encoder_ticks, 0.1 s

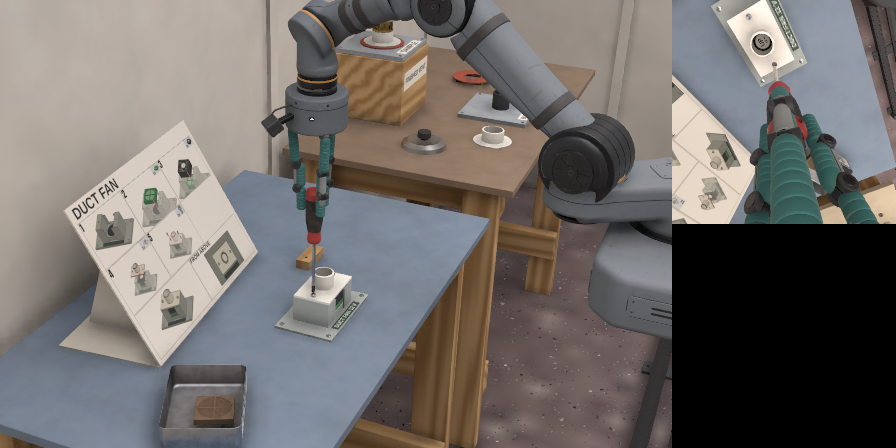R joints -32 41 44 75 -20 72 45, 636 4 1061, 1 -1 -100, -96 -27 -1, 31. Torso joints 875. Base. Camera 2 1384 1792, 35 -82 -45, -91 -40 2
1689,2518,2544,2898,1816,2866,2558,31,875,0,0,2048

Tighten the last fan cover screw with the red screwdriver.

1738,2461,2528,2930,1824,2851,2241,0,875,0,0,2048
